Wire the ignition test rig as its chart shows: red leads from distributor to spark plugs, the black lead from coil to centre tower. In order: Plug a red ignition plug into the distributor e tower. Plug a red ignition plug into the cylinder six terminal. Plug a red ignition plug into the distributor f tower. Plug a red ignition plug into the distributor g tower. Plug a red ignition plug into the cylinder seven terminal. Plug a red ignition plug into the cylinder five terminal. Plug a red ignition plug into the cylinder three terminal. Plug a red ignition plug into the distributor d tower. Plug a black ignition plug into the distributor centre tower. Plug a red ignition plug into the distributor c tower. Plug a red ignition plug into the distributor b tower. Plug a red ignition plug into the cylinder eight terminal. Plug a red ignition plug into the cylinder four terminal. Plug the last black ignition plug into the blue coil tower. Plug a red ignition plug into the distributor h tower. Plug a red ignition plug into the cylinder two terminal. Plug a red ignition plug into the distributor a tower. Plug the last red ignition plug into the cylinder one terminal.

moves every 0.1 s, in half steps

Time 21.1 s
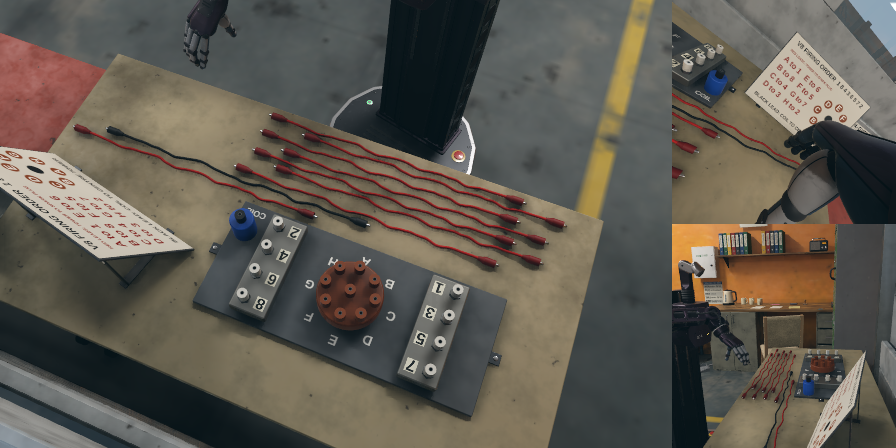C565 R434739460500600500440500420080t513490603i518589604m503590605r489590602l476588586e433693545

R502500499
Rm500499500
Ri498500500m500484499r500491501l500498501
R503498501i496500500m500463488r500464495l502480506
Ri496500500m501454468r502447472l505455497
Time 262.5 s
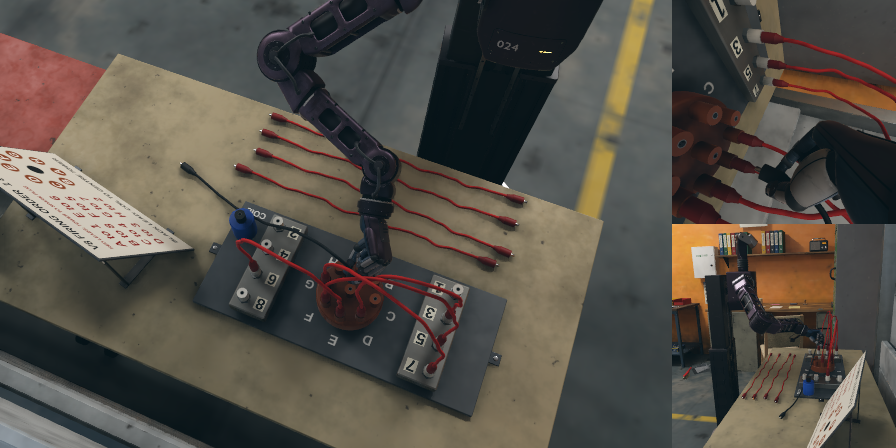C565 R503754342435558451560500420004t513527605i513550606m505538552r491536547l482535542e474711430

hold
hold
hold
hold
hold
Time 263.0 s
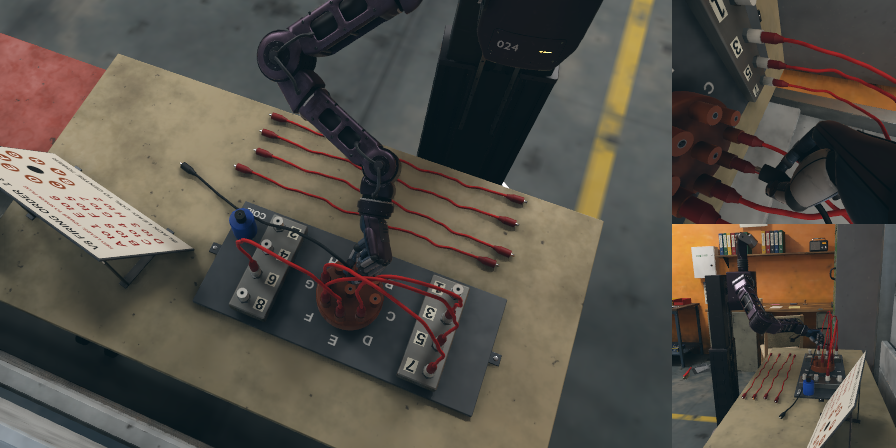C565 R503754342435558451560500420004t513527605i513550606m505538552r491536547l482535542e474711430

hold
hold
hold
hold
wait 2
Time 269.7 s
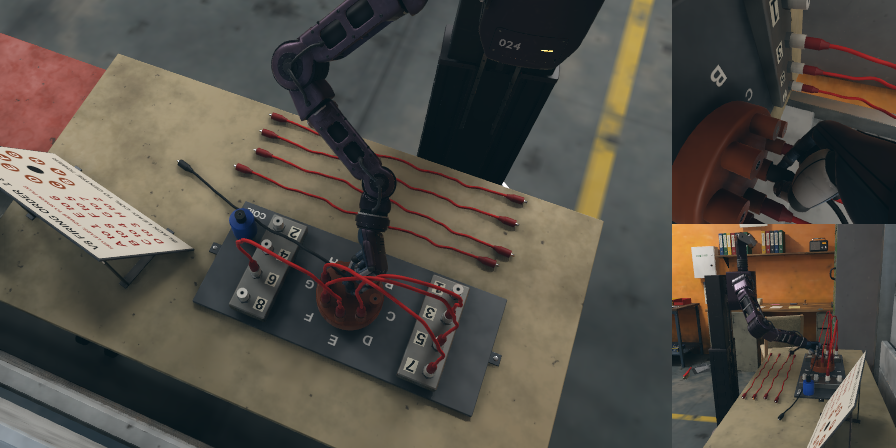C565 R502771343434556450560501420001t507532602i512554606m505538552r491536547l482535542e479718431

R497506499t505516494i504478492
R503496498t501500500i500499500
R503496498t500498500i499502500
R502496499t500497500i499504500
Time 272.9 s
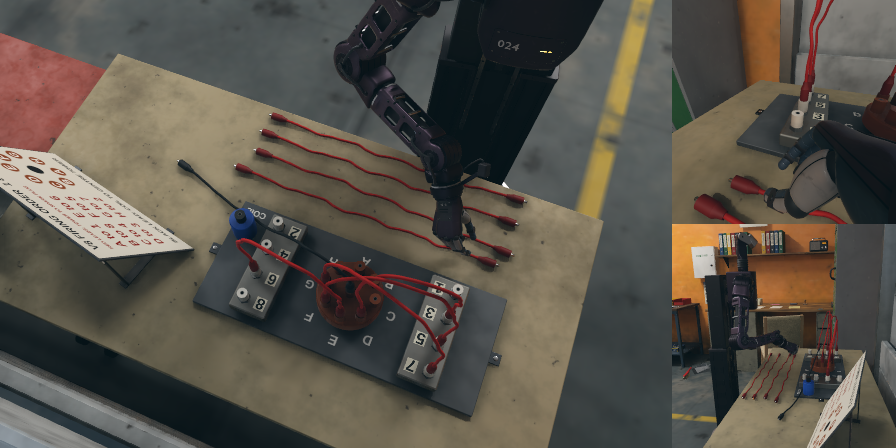C565 R564782368556579475460500408013t512521604i512558606m505536562r492533555l482533549e508741454

hold
R508502494t500498500i500501499
R514506493
R519508489i500501500
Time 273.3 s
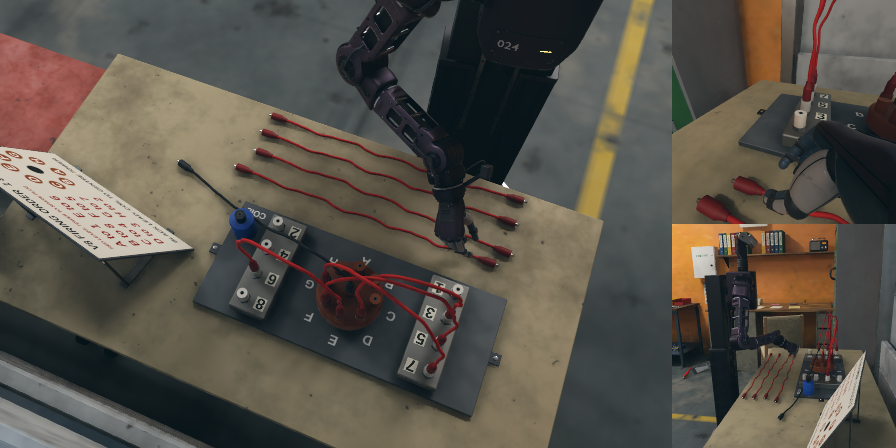C565 R566782367556579475460500408015t512520604i512558605m505536562r492533555l482533549e509742454

R522512490501498502500
R524514489
R524516489
R521516488
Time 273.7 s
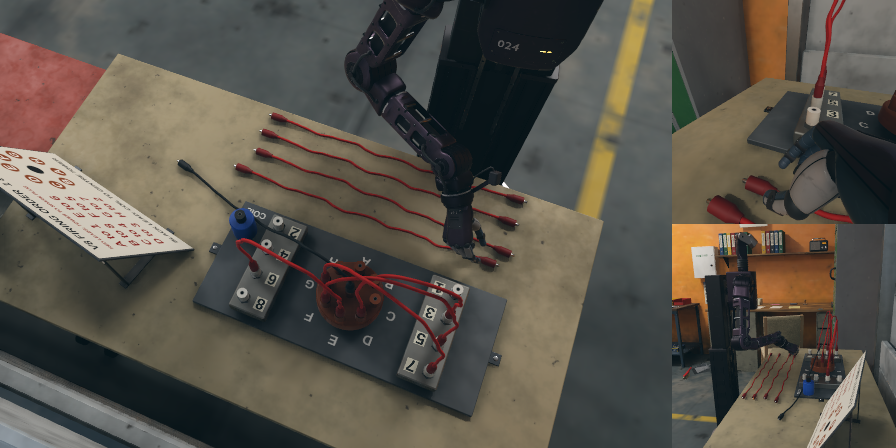C565 R570785365556579476461500408016t512519604i512559605m505536562r492533555l482533549e514744451

R519518489
R516518492
R514518493
R511518495
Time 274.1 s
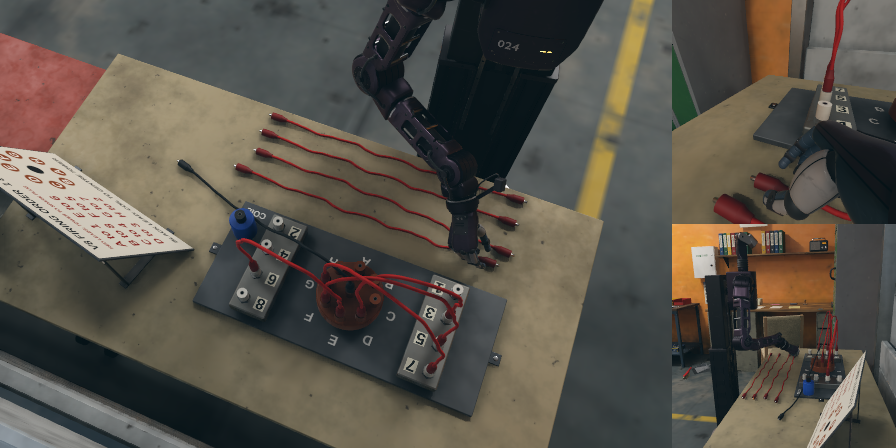C565 R573789363556579476461500408016t512519604i512559605m505536562r492533555l482533549e518745450

R509516496
R508516497
R506514498
R503510498
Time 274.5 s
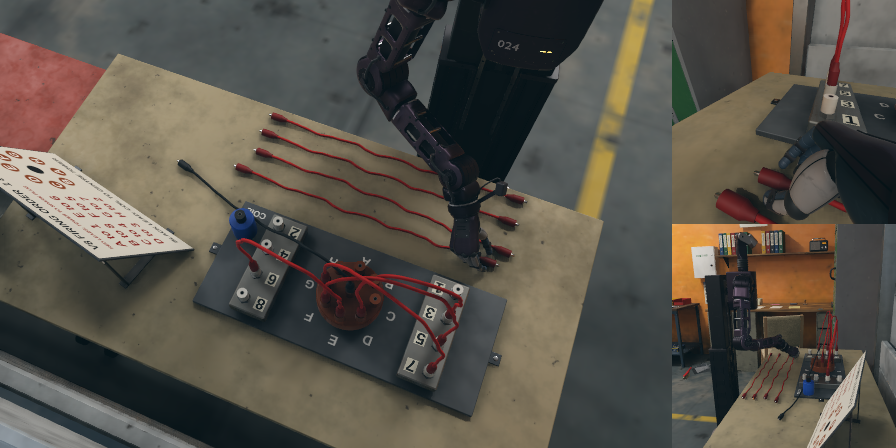C565 R574792363556579476461500408016t512519604i512559605m505536562r492533555l482533549e520746449

R503506498
R503504498
hold
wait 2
Rt500505500i500494500l501499501
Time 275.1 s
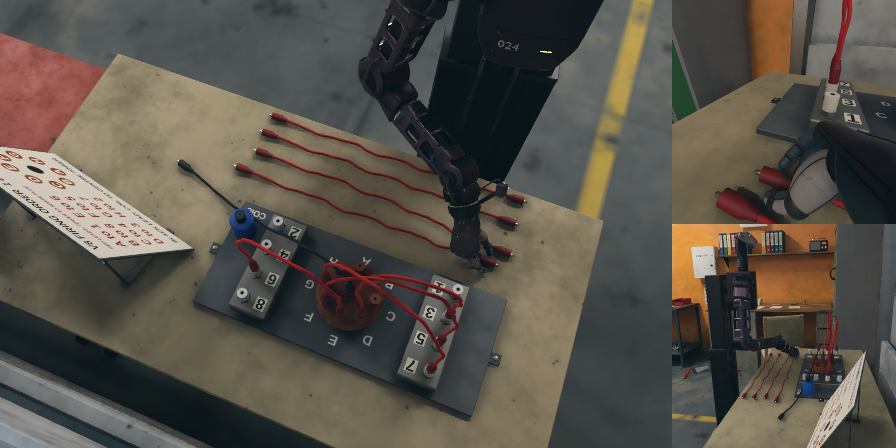C565 R574793363556579476461500408016t512519604i512559605m505536562r492533555l482533549e521746449

hold
Ri500494500
Rt501504500i501494500
Ri501494500
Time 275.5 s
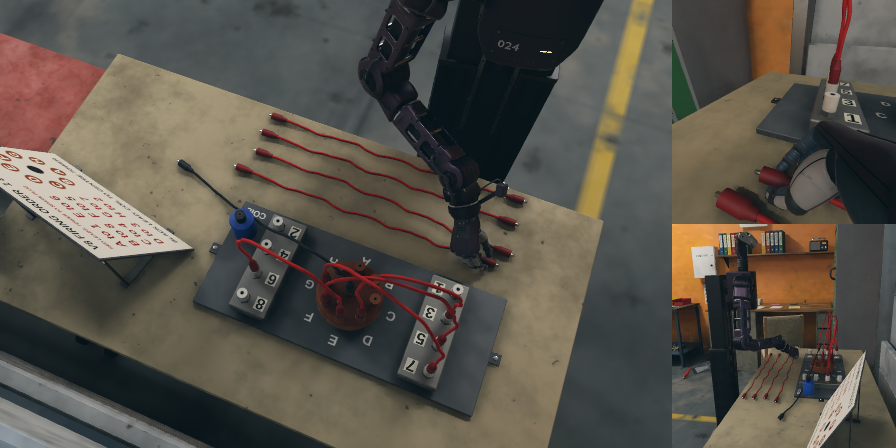C565 R574793363556579476461500408007t512524604i513552606m505536562r492533556l482533550e521746449

Rt500501500i500497500
Rt501508497i502490496m500500499r500500499l500500499
Rt502519493i504481491m500500497r500500498l500500498
Rt503526489i505475487r500500497
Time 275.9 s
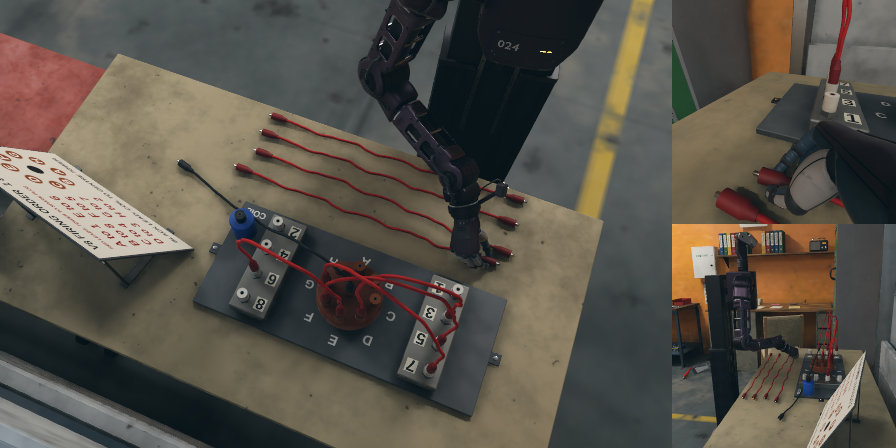C565 R574793363556579476461500408005t513525604i518549605m505536561r492533555l482533549e520746449

Ri500477488m500500497l501500498
R500496500t506524490m500500497r500500498l501500498
R500490500t508524490r500500498
R502482499499500503500t509525490m500500497r500500498l500500498
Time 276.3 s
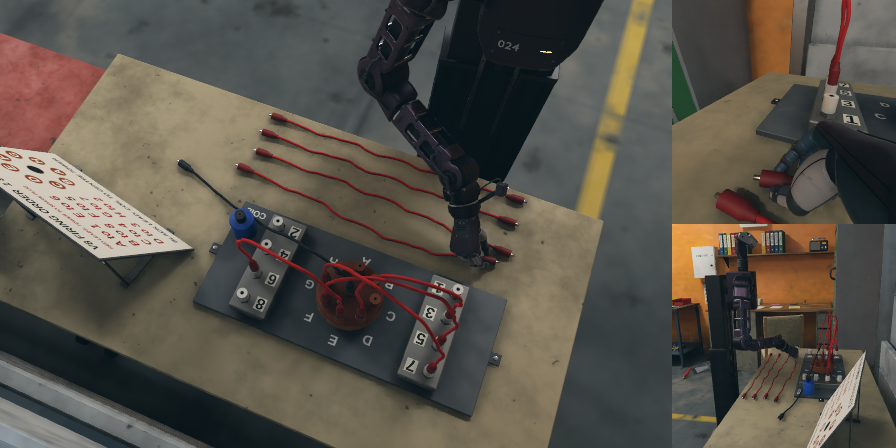C565 R574792363556579476461500408004t510526604i515548605m505536557r492533552l483533547e520746449

R502476499501498504500e488498493
R499470498499496510500m500500497r500500498l500500498e483496489
R495464496499494513500
R488460493498492516500
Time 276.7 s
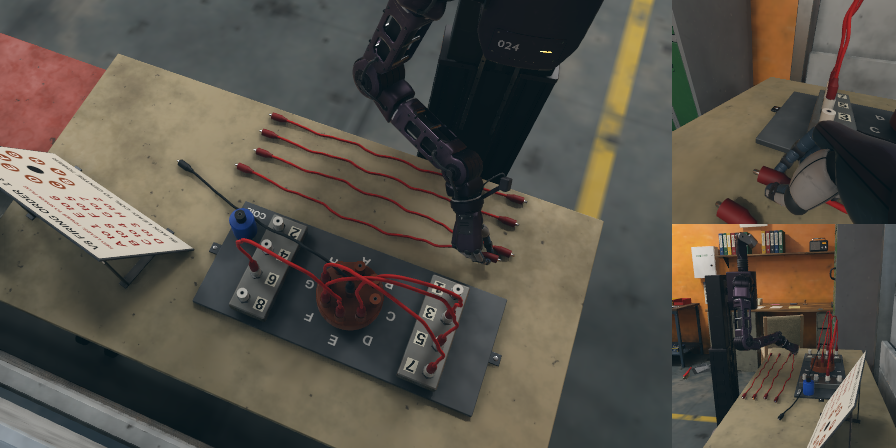C565 R573786363552582477463497407004t514525604i514548605m505536554r492533550l482533545e517745448

R482458491498490518500t504526489i504478489m500501499r500501498l500501499
R477458487497488524500
R474460486496488527500
R472464483496486529500
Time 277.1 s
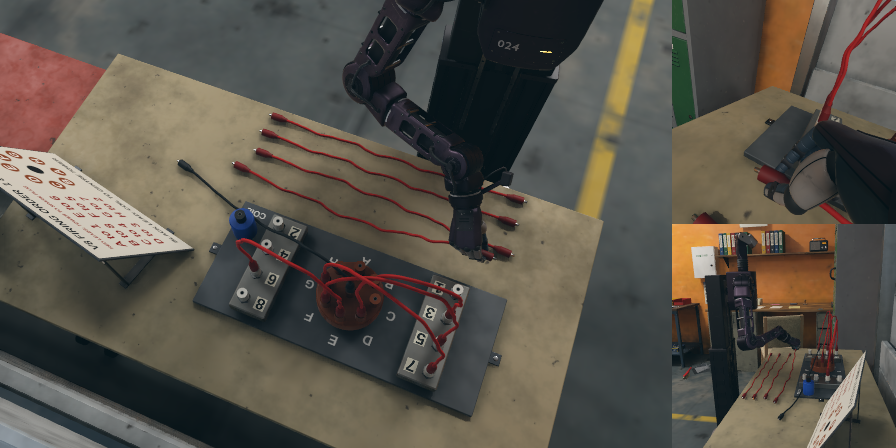C565 R568778361540589478471490405005t515525604i513548605m505537553r492534548l482534544e512743443

R469468482498486533500
R468470481496484534500
R466472482497484536500
R465474480497484536500e469480461
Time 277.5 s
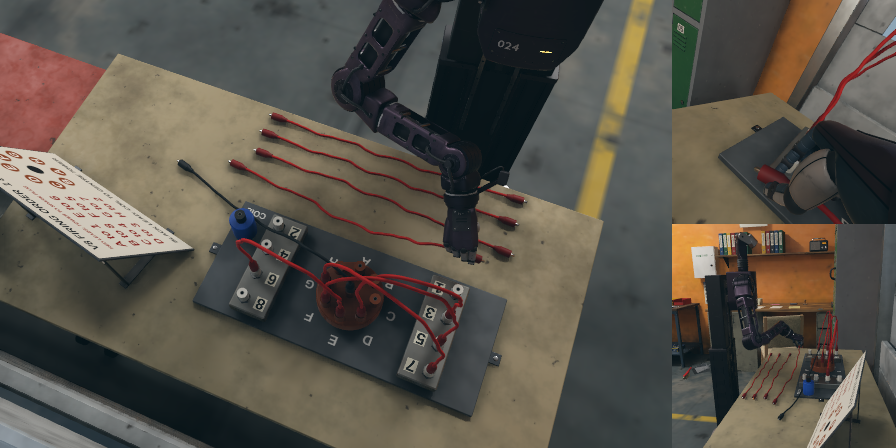C565 R561772357521595478485481403005t515525604i513548605m505537553r492534548l482534544e506741436

R467476479497484538500e471480460
R467478479497482538500t501526489r500501499l500501499
R465480480498482540500
R465482480498484540500
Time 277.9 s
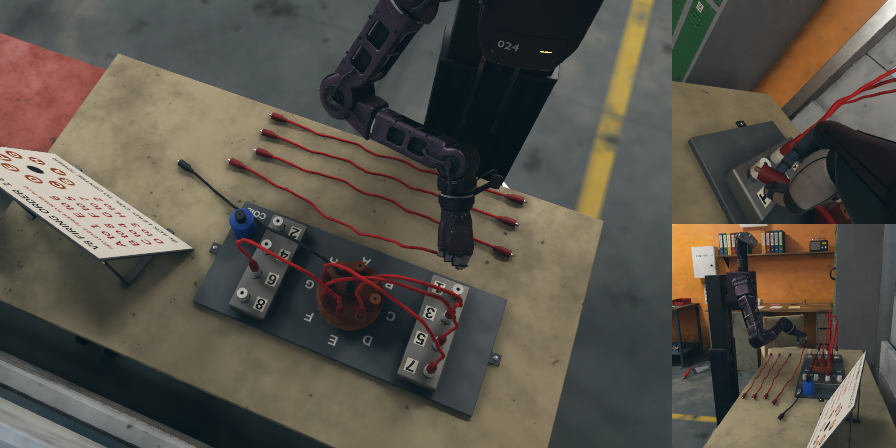C565 R553767353498597477502477403005t515525604i513548605m505537553r492535547l482535543e501737429

R467482479498484540500
R465484480498484540500r499501500
R465486480499484539500
R465486480499484539500
